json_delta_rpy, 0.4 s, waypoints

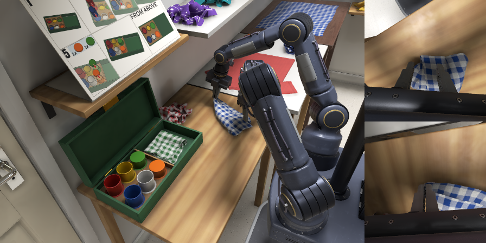R 547 -259 47, 17 0 -98, -98 7 -17, 2. L 339 -155 63, -2 -2 -100, 57 82 -3, 41. Base. Camera 93 744 802, 42 -65 -64, -87 -49 -8

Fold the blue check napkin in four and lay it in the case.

{"right": {"position": {"x": -8.1, "y": 4.6, "z": 0.0}, "rotation": {"roll": -0.1, "pitch": 0.0, "yaw": 0.0}, "grip": 0.04}, "left": {"position": {"x": 9.0, "y": 7.5, "z": -20.9}, "rotation": {"roll": -9.0, "pitch": 5.8, "yaw": -0.5}}}
